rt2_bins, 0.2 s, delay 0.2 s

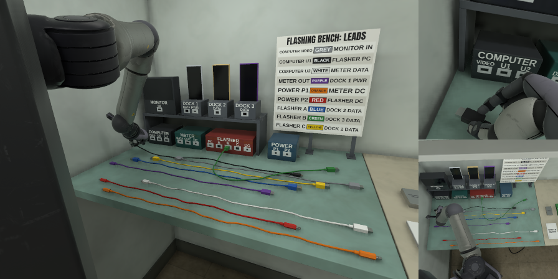R 587 -285 42, 59 22 -78, 33 -94 0, 5, tips 13 26 104, 14 50 106, 6 38 53, -8 36 47. Base. Camera -380 -160 362, 85 -41 -33, -45 -89 -5

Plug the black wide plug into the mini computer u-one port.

0 117 129 128 128 127 99 255 127 125 130 127 131 129 128 128 128 128 128 128 128 128 128
